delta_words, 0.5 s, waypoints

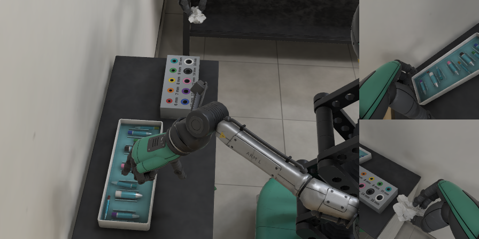R 37 842 1140, 3 93 -37, -100 0 -9, 9, tips 14 29 125, 25 55 126, 6 50 127, -10 43 56, -22 42 51. L -54 838 591, 0 100 1, 100 0 -8, 71, tips 15 12 123, 15 -105 124, 6 -43 75, -10 -40 67, -21 -39 62. Base. Camera 960, 0 75 66, 100 0 0

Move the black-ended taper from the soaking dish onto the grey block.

R right 0 close 9t503518495i497491496m499490495r500500500l500500500 L left 18 down 26 away 54 close 22t500483502i500515502m500500500r501500499l500500498 B500500500
